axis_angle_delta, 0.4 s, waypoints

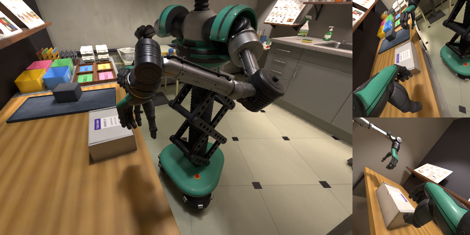R 398 -68 964, 53 45 -72, 53 49 69, 42, tips 15 19 124, 21 75 125, 4 75 125, -13 76 122, -27 78 109. L 491 301 1000, -1 14 -99, -11 98 14, 72, tips 15 -3 124, 21 -91 125, 4 -90 125, -12 -91 121, -27 -91 109. Base. Camera 630 656 1291, -47 -68 -57, -82 57 0

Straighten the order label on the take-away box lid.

done
